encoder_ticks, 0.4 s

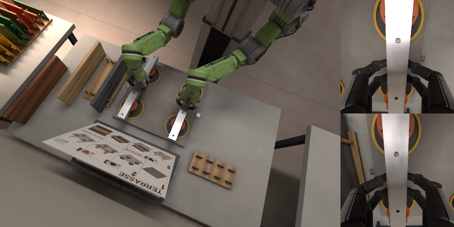R joints -3 -9 35 84 124 143 21, 458 -181 896, -1 0 -100, -27 96 0, 33, tips 19 -25 146, 18 25 146, -18 25 146, -18 -25 146. L joints -19 -39 71 69 44 -125 -11, 384 90 894, 0 -1 -100, -27 96 -1, 33, tips 18 24 146, 18 -25 146, -18 -25 146, -18 24 146. Torso joints 792. Base. Camera 736 191 1691, -30 -16 -94, -61 79 6
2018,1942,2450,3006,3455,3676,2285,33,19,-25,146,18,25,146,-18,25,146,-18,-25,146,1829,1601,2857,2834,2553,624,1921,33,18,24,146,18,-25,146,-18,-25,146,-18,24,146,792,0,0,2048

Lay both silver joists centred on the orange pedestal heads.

2019,1940,2450,3007,3454,3676,2285,36,19,-26,146,18,26,146,-18,26,146,-18,-26,146,1828,1601,2857,2834,2553,624,1922,36,18,26,146,18,-26,146,-18,-26,146,-18,26,146,792,0,0,2048
